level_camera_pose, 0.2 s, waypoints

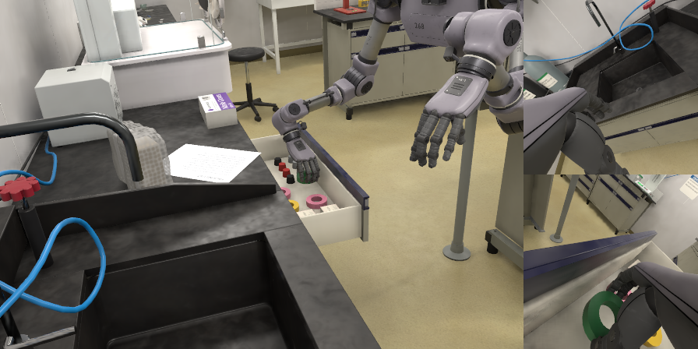R 95 805 1585, 0 100 1, 55 1 -84, 64, tips 15 6 124, 24 86 126, 5 85 125, -14 80 122, -35 80 110. L 299 387 832, 0 100 0, 83 0 55, 96, tips 15 12 123, 26 -105 124, 5 -106 125, -16 -106 122, -40 -102 103. Base. Camera 1437, -4 44 89, 100 9 0
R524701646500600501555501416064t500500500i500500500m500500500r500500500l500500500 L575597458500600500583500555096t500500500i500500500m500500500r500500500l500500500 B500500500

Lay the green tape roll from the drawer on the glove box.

R524688646500600500555500416050t501514499i499492500m500493499
